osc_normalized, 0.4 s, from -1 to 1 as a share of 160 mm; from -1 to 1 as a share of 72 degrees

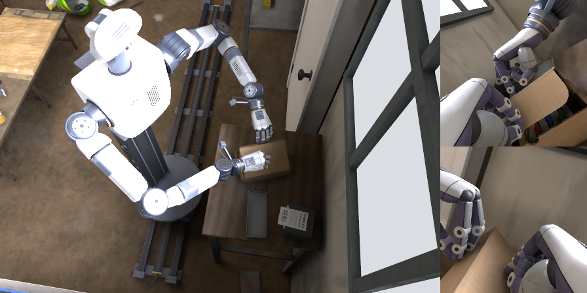R 516 233 114, 12 61 -78, 59 59 55, 0, tips 21 44 80, 17 48 125, 6 43 74, -10 41 66, -22 39 60. L 450 290 113, 34 -27 -90, -70 57 -43, 0, tips 15 -40 124, 21 -50 125, 4 -49 125, -13 -51 122, -27 -53 110. Base. Camera 812 -361 1435, -32 35 -88, 77 63 -3

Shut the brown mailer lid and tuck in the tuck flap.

[-0.002, 0.007, -0.013, 0.000, 0.000, 0.000, 1.00, 0.000, 0.000, 0.000, 0.002, -0.009, -0.003, 0.000, 0.000, 0.000, 0.000, 0.000, 0.000, 0.000, 0.000, 0.000, 0.051, -0.044, -0.057, -0.051, -0.056, 0.001, 1.00, 0.000, 0.000, 0.000, 0.000, 0.000, 0.000, 0.000, 0.000, 0.000, 0.000, 0.000, 0.000, 0.000, 0.000, 0.000, 0.000, 0.000, 0.000]
